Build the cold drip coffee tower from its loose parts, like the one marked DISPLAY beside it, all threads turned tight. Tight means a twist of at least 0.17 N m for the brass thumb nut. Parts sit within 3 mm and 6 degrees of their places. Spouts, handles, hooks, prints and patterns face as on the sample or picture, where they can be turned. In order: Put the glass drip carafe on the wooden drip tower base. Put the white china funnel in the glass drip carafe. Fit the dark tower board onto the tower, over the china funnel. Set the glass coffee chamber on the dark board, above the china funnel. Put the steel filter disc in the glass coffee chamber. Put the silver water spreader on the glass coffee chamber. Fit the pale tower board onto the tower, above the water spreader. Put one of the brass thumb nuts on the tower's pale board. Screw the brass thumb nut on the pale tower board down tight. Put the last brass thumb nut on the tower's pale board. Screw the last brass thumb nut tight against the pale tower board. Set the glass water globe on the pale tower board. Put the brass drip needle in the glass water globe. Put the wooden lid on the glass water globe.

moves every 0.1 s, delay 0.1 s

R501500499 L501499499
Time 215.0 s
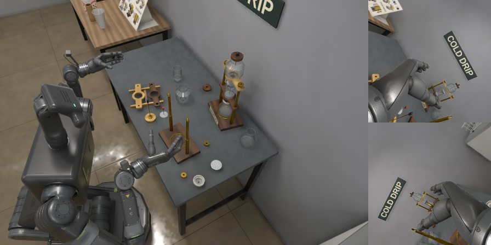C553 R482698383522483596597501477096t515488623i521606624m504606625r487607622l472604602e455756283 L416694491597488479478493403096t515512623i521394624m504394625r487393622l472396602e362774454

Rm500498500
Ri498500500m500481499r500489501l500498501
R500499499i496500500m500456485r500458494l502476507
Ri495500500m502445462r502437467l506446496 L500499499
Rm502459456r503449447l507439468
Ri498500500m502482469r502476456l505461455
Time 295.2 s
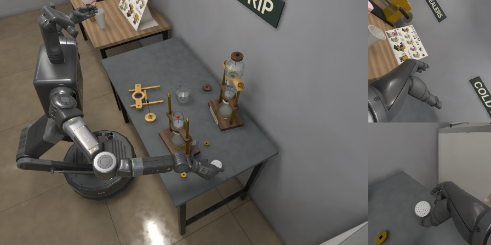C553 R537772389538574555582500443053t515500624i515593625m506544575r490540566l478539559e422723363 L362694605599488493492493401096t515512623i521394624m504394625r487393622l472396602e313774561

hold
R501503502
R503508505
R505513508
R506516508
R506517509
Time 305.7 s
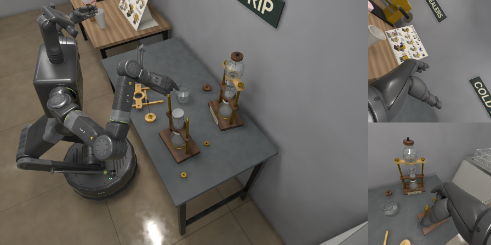C553 R479696450511589545597500476065t515492624i515601625m506543574r490541566l478539559e431700370 L362694605599488493492493401096t515512623i521394624m504394625r487393622l472396602e313774561

R478520549489485502500e522496532
R475528546490485501500e519502531
R474534541491487501500
R473537537491489500500
R472541534491490500500
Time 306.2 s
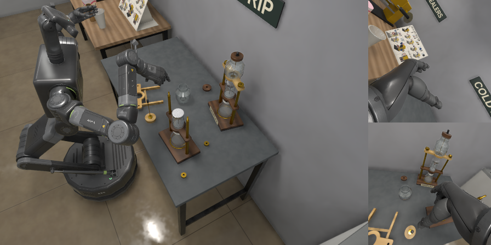C553 R467709472500596530600500501065t515492624i515601625m506543574r490541566l478539559e442698385 L362694605599488493492493401096t515512623i521394624m504394625r487393622l472396602e313774561

R471542532492491500500
R471543531493492500500
R471543529493492499500
R471544529493493499500e510511532
R471543528494494499500e508501534
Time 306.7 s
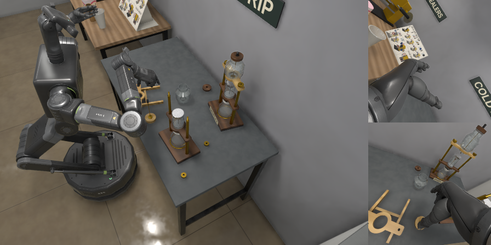C553 R454729486497599517599500515065t515492624i515601625m506543574r490541566l478539559e448705401 L362694605599488493492493401096t515512623i521394624m504394625r487393622l472396602e313774561

R472543529494495499500e507502538
R472543529494495499500e505510542
R472544531495496499500
R474542531495497499500
R477538529496497499500
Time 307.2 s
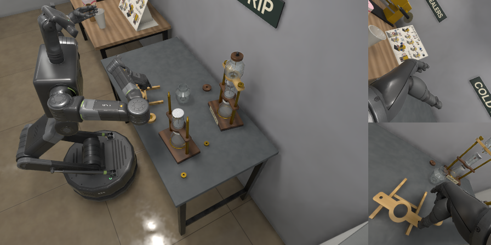C553 R438754503498600505597500524065t515492624i515601625m506543574r490541566l478539559e451709421 L362694605599488493492493401096t515512623i521394624m504394625r487393622l472396602e313774561

R481531525497498499500
R486522518498499499500
R491514512
R496506505
R499502501500500500500
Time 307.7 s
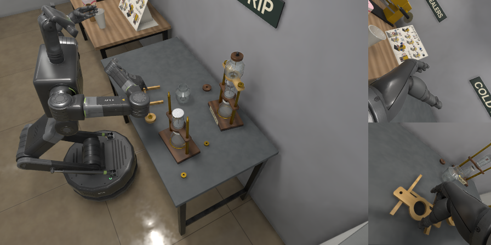C553 R430766513500600500597500526065t515492624i515601625m506543574r490541566l478539559e448718438 L362694605599488493492493401096t515512623i521394624m504394625r487393622l472396602e313774561

hold
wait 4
R501499498
hold
hold
R500499499
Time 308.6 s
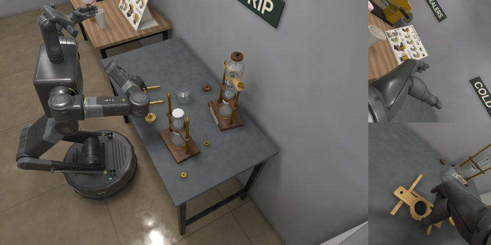C553 R430766513500600500596500526065t515492624i515601625m506543574r490541566l478539559e448718439 L362694605599488493492493401096t515512623i521394624m504394625r487393622l472396602e313774561

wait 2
R500506499e500500501
R499514499e499504501
R499521499500499500500e498509500
R499524499t500502500i500499500e497512500
R500522498t500504500i500497500
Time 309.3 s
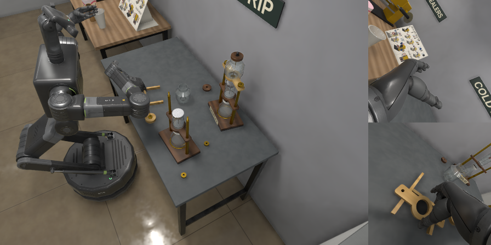C553 R430771513500600500596500527065t515492624i515601625m506543574r490541566l478539559e448719439 L362694605599488493492493401096t515512623i521394624m504394625r487393622l472396602e313774561

R500517499t500504500i500497500
R500509499t500504500i500501499
Rt500504500
R500499499500500500500t500504500i500504498
R500499499t500504500i500508498
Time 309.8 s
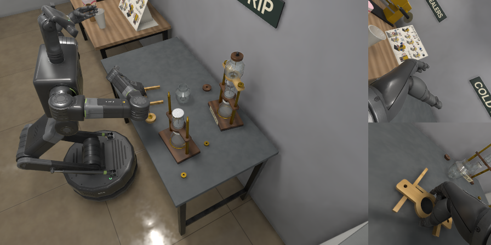C553 R430779513500600500596500527055t515499625i515593627m506543574r490541566l478539559e447723438 L362694605599488493492493401096t515512623i521394624m504394625r487393622l472396602e313774561

Rt499500500
Rt500508501i500497501m500500499r500500499l501500499
Rt500516500i500485502m500500497r500500497l501500497
Rt500500499i500502499m500500501r500499500l501500500
Rt500502500i500502500m500500501
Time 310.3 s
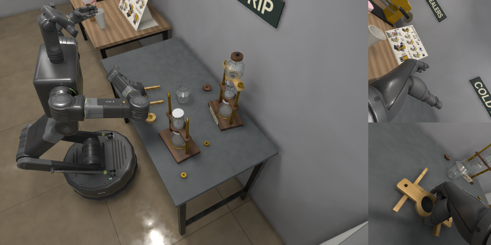C553 R430779512500600500596500527051t515503625i515595627m506543573r490541566l479539559e447723438 L362694605599488493492493401096t515512623i521394624m504394625r487393622l472396602e313774561

Rt500513501i500495501m500500499r500500499l500500499
Rt501522500i500484502m500500497r500500497
Ri501481502m500500497
Ri501480502m500500497r500500497l501501498
R501496500t501518499m500500497r500500497l501501498
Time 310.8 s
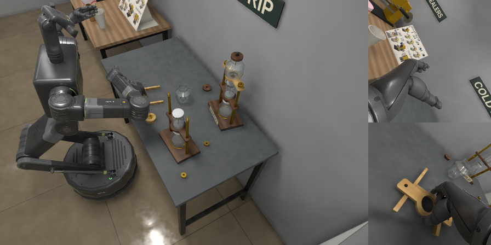C553 R430779512500600500596500527048t515506625i515594627m506543571r490540563l479540557e447723438 L362694605599488493492493401096t515512623i521394624m504394625r487393622l472396602e313774561

R501490500t501519499i501482501m500500497l501501498
R501480499m500500497r500500497l500500498
R502472497
R505463495t501520499i500484501m500500497r500501497l500500498e505478496
R508455491500499500500e507463491
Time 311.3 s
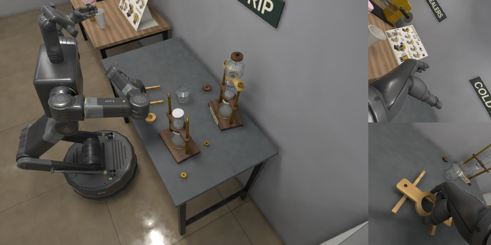C553 R430772512500600500596500527047t515506625i516592627m506544566r490540559l479540554e448720438 L362694605599488493492493401096t515512623i521394624m504394625r487393622l472396602e313774561

R511450488500498500500e507453486
R512447486500498500500m500501498r500501499l500501499e505448481
R514447484500498500500e502449477
R514448482500498500500e499457474
R515450480499498501500r500501499
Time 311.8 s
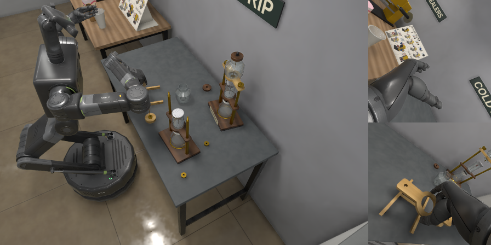C553 R435747507500600500596500530048t515506625i515593627m506544563r490541557l478541552e451698430 L362694605599488493492493401096t515512623i521394624m504394625r487393622l472396602e313774561

R516451478500498501500
R518453476500497500500
R519454473500497500500
R521455470500497500500
R522457467500497500500
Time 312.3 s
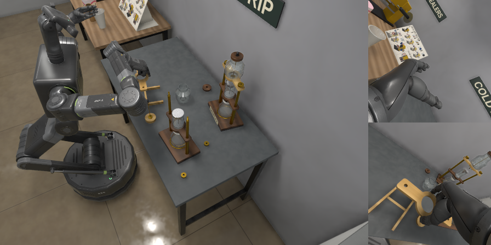C553 R444723496500600500594500534048t515506625i515593627m506545563r490542556l478542551e449686414 L362694605599488493492493401096t515512623i521394624m504394625r487393622l472396602e313774561

R523461464500497500500e488490460
R525465462500497500500e486492460
R526468460500496500500
R527472458500496500500
R528474457500496500500
